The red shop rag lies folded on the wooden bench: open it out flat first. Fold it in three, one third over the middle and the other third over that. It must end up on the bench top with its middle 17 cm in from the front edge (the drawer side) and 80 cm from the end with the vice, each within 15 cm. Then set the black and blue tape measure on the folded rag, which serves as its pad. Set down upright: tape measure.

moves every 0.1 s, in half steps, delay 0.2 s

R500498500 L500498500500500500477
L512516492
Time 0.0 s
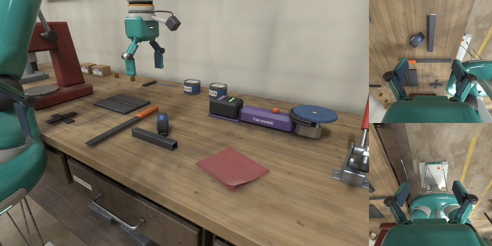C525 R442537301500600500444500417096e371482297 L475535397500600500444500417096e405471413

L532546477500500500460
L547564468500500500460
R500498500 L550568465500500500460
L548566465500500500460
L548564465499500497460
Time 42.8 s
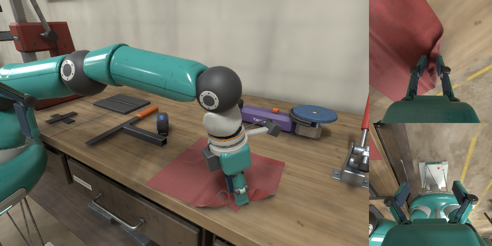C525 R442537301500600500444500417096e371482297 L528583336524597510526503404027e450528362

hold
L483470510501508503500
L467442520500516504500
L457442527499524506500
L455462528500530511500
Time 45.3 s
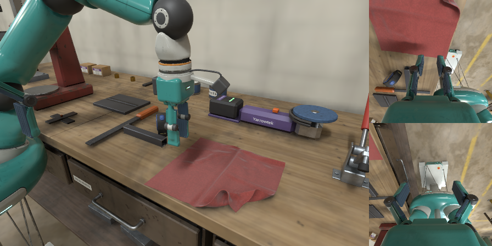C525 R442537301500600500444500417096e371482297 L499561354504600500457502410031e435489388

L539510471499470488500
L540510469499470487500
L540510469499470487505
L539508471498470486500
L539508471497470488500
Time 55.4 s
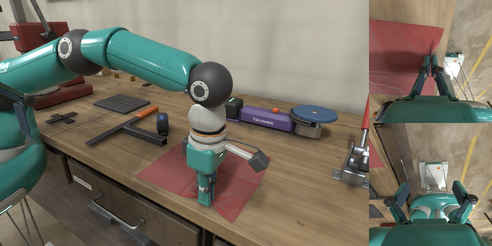C525 R442537301500600500444500417096e371482297 L512584333501600501444502417002e448518368

hold
L504476511486498502500
L509450519473496501500
L515436531467494501500
L517438536465494500500
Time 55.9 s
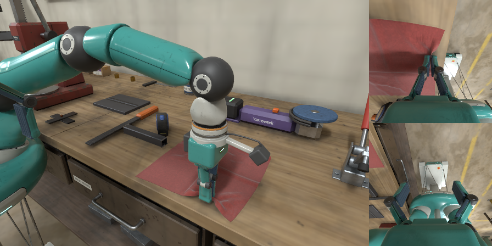C525 R443537301500600500444500417096e371482297 L513581335501600494445496417002e449516370

L524448544465494500500
L532462551467494501500
L536482557467494501500
L535502559467496501500
L533522554467496501500
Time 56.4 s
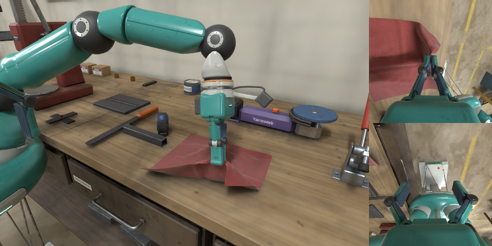C525 R442537301500600500444500417096e371482297 L520568347502593463450469419002e449509386

L529534548467494501500
L526546544470494500500
L523548541474494499500
L513530525485496500500
hold
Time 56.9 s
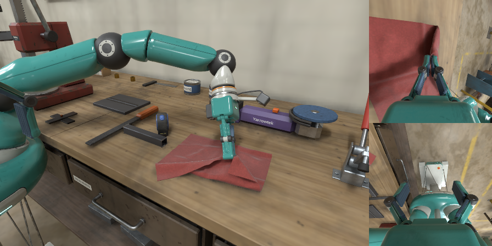C525 R442537301500600500444500417096e371482297 L528577361504578437454446430002e454521399

L500496500
L498496499500500500500
hold
hold
L499496502500500500513
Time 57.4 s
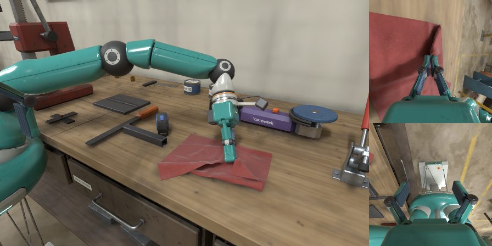C525 R442537301500600500444500417096e371482297 L529580362505575434454443432002e455527402

hold
hold
hold
hold
hold
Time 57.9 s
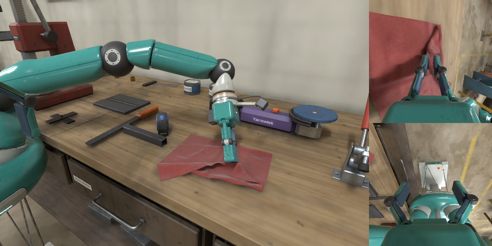C525 R442537301500600500444500417096e371482297 L529580363505575434455443432015e455527402

L498494504500500500508
L498474523503502499500
L495450541507502499508
L484438530520504500500
L470440504530508500500
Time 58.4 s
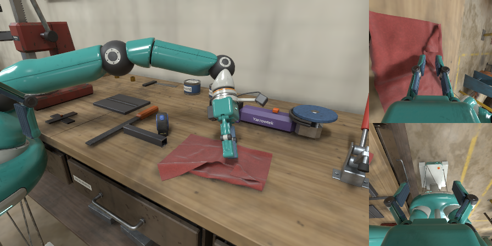C525 R443537301500600500444500417096e371482297 L529577366504576435454444431025e455527402

L453456482535508500500
L438474472538508499500
L425486467538508499500
L419490462538508499503
L418494459537508501500
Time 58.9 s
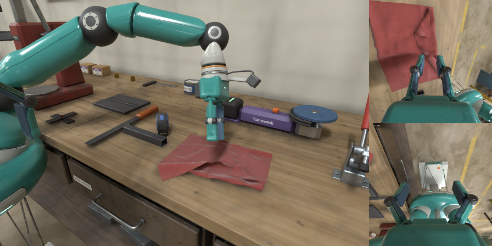C525 R442537301500600500444500417096e371482297 L517565364501592460449467421029e447506399

L419496460537508501500
L420496463535508500500
L426494465533508499500
L452496479522506501500
hold
